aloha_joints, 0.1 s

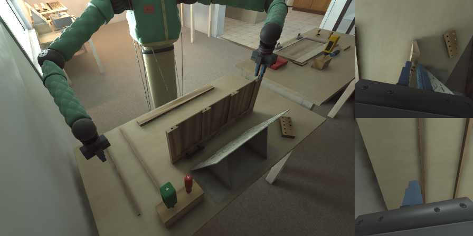R joints 62 46 -76 73 74 -79 -3, 886 -420 83, 0 0 -100, -49 87 0, 0. L joints 66 67 -71 108 80 -90 -27, 714 437 272, 0 0 -100, 92 39 0, 17. Torso joints 830. Base. Camera 1436 -133 782, -71 11 -69, 22 97 -7
[1.148, 1.164, -1.234, 1.880, 1.392, -1.567, -0.478, 0.16, 1.090, 0.803, -1.327, 1.280, 1.284, -1.371, -0.053, 0.00, 0.830, 0.000, 0.000, 0.000]

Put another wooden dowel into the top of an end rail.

[1.158, 1.166, -1.226, 1.885, 1.402, -1.582, -0.477, 0.16, 1.090, 0.803, -1.327, 1.280, 1.284, -1.371, -0.053, 0.00, 0.830, 0.000, 0.000, 0.000]
